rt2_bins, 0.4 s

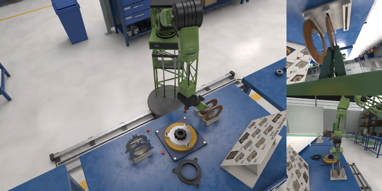R 641 322 130, -41 53 -74, -80 -60 1, 5. Base. Camera 1537 178 1212, -65 -20 -74, -18 98 -10

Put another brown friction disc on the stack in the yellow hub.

0 135 95 170 134 109 121 255 128 128 128
